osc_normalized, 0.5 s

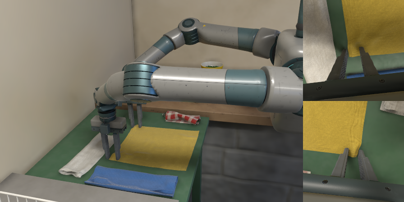R 704 -168 13, -2 -1 -100, 100 0 -2, 27. L 710 108 13, -2 0 -100, -100 0 2, 33. Base. Camera 241 1066 694, 27 -88 -39, -96 -28 -4

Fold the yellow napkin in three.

[-0.003, 0.000, 0.008, 0.000, 0.000, 0.000, 1.00, 0.000, 0.003, 0.004, 0.000, 0.000, 0.000, 1.00, 0.000, 0.000, 0.000]
